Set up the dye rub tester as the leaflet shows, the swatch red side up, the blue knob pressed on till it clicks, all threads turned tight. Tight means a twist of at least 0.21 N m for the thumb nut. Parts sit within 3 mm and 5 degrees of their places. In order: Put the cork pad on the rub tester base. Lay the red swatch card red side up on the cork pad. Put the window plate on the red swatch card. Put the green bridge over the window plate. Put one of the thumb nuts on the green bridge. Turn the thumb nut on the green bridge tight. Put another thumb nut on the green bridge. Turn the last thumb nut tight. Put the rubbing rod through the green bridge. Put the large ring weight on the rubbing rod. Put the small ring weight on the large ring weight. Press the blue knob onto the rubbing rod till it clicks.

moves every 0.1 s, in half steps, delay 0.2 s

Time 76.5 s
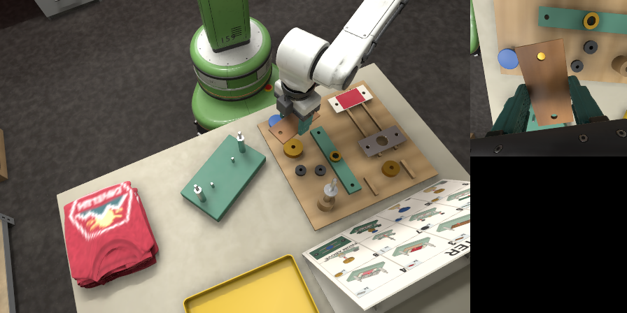C563 R512676359500600501563501422053e569604417

R401492462498486501500
R401508464500486500500
R403524463500488500500
R414544468500488500500e427530446
R428566473498486501500e435534462
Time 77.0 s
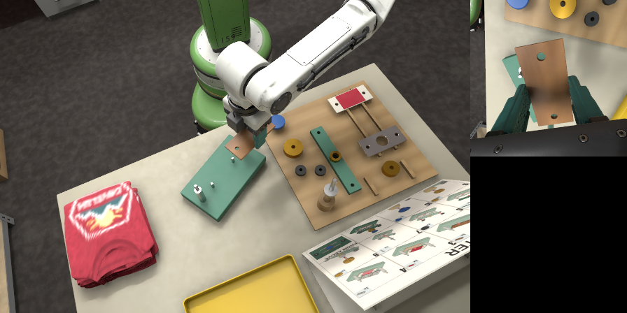C563 R485674349500600501572500431053e553608395

R448582481498488501500
R468586488498492501500
R485576495
R496556500
R500532500
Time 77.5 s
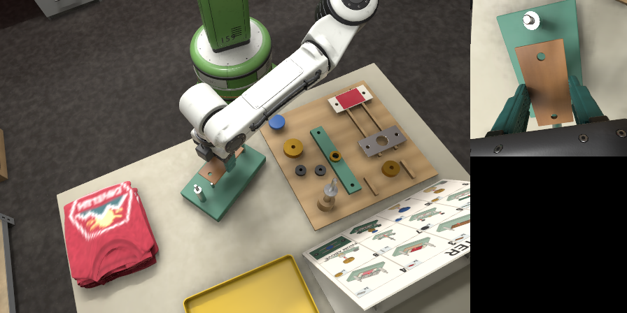C563 R468692342500600501579500439053e536618386

hold
R500502500
hold
hold
R500502500
R500506500
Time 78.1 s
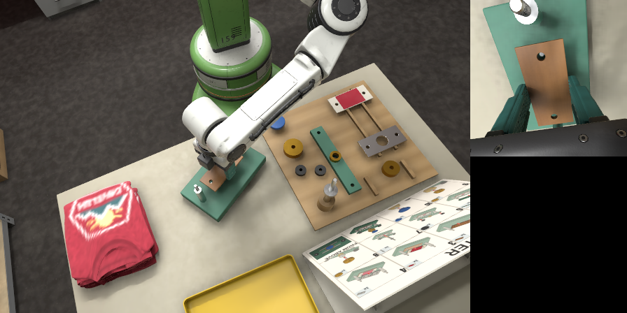C563 R467700342500600500580500439053e534622387

R500508500
R500510500
R500510500
R500510500
R500510500e497498497
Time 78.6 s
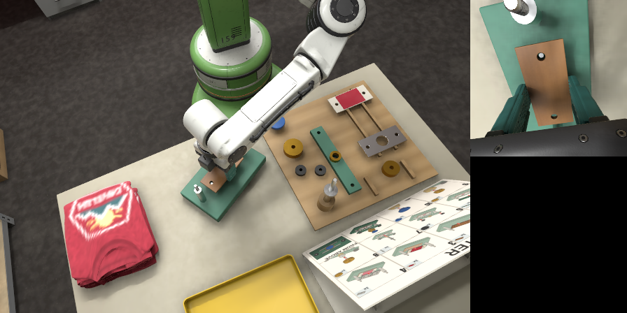C563 R467702342500600500579500439053e533623387

R501510502
R500510500
R500512500
R500510500
R501510502
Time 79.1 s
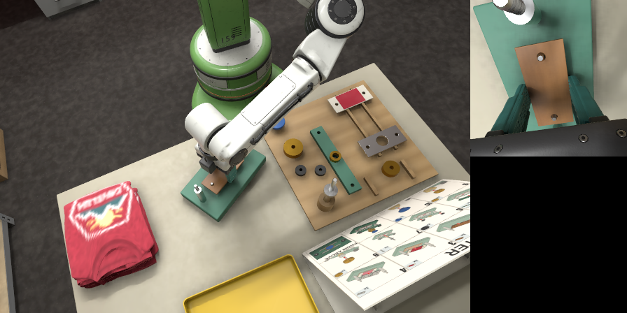C563 R467705342500600500579500439053e533624387

R501510502
R500510500
hold
R498502501
R500500500
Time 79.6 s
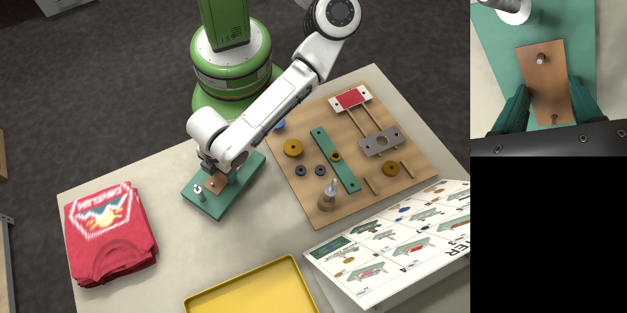C563 R467708342500600500579500439053e532625388

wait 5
R500502500500500500515
hold
hold
hold
R501500502
hold
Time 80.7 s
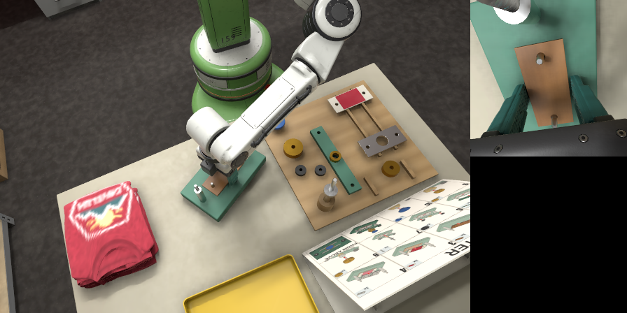C563 R467708342500600500580500439064e532626388

R500496500
R500484500
R500474500
R500482500
hold
